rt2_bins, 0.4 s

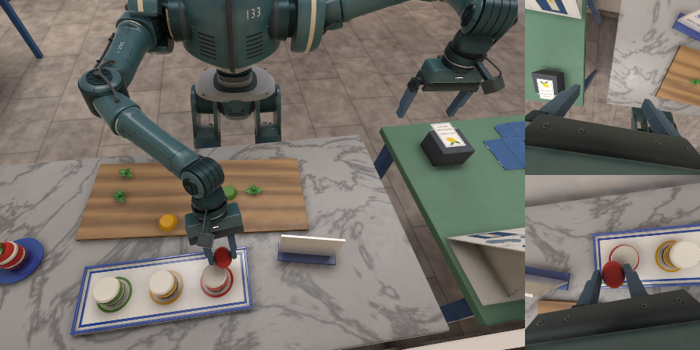R 647 -32 963, 38 9 -92, 22 -98 -1, 40. L 400 448 1149, 0 0 -100, 0 -100 0, 110. Base. Camera 870 27 1585, -57 6 -82, 6 100 3

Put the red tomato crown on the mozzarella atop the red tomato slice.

0 132 126 129 129 123 131 165 128 128 128 128 128 128 0 128 128 128
